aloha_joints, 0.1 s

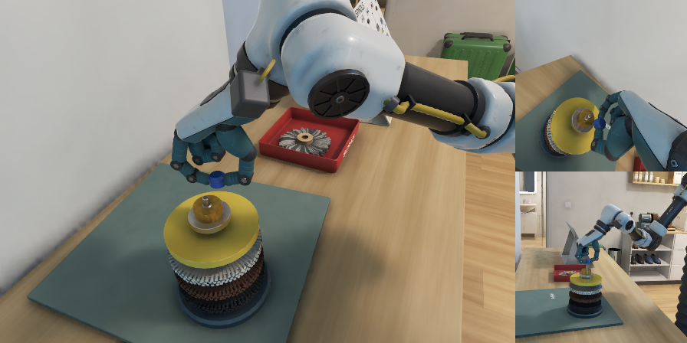R joints 17 26 101 6 -85 32, 502 -418 983, 0 -1 -100, 85 -52 1, 9, tips 17 28 107, 22 59 110, 7 45 63, -10 43 56, -22 42 51. Torso joints 435. Base. Camera 513 -91 1250, -15 -77 -62, -97 24 -6
[0.289, 0.449, 1.754, 0.105, -1.478, 0.567, 0.09, 0.017, 0.028, 0.107, 0.022, 0.059, 0.110, 0.007, 0.045, 0.063, -0.010, 0.043, 0.056, -0.022, 0.042, 0.051, 0.435, 0.000, 0.000, 0.000]

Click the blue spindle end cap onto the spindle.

[0.301, 0.443, 1.751, 0.102, -1.483, 0.559, 0.00, 0.016, 0.032, 0.104, 0.020, 0.046, 0.103, 0.007, 0.044, 0.063, -0.010, 0.044, 0.056, -0.022, 0.042, 0.051, 0.435, 0.000, 0.000, 0.000]
